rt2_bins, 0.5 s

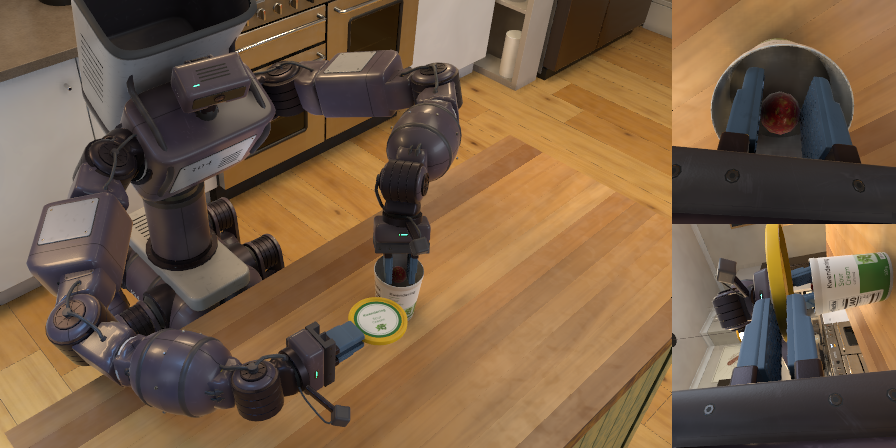R 861 -157 1082, 10 100 0, 0 0 -100, 9. L 791 28 1048, 26 -23 -94, -66 -75 0, 29. Camera 1380 -683 1959, -55 52 -66, 67 74 2

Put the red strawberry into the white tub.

0 128 128 128 128 128 128 238 128 128 132 128 128 128 135
